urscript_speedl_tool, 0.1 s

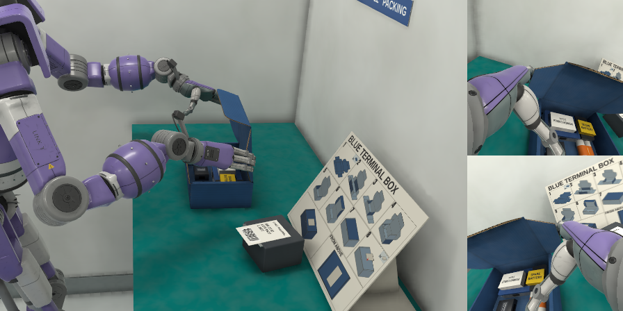R 11 649 1290, 11 57 81, 99 0 -14, 96, tips 15 -35 107, 19 130 107, 4 129 109, -12 129 106. L -30 648 1587, 33 57 -75, -91 0 -41, 96, tips 15 35 107, 19 -130 107, 4 -129 109, -12 -129 106. Base. Camera 1646, 3 45 89, 100 -6 0

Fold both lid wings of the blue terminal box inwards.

speedl(in_tool([0.003, -0.040, 0.007, 0.00, 0.00, 0.00]), a=5) # right
rq_move(0) # right
set_thumb([0.000, 0.000, 0.000]) # right
set_index([0.000, 0.000, 0.000]) # right
set_middle([0.000, 0.000, 0.000]) # right
set_ring([0.000, 0.000, 0.000]) # right
speedl(in_tool([0.004, 0.033, 0.009, 0.00, 0.00, 0.00]), a=5) # left
rq_move(0) # left
set_thumb([0.000, 0.000, 0.000]) # left
set_index([0.014, 0.010, 0.007]) # left
set_middle([0.000, 0.000, 0.000]) # left
set_ring([0.000, 0.000, 0.000]) # left
set_base([0.000, 0.000, 0.00])
